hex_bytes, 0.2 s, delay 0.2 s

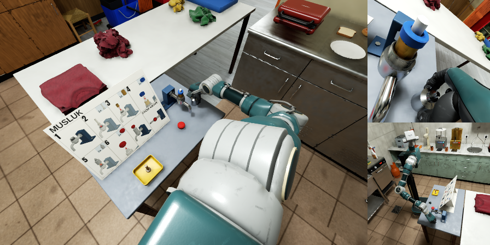R 61 694 597, 0 100 0, -47 0 88, 41, tips 15 19 124, 24 74 125, 6 76 125, -10 40 66, -21 39 60. Base. Head -57 57. Camera 729, 0 84 54, 100 0 0

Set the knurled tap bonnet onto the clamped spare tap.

800800800800800800C558008217F68027D97F68007EF7F78008008007FD8007F3800800800800800
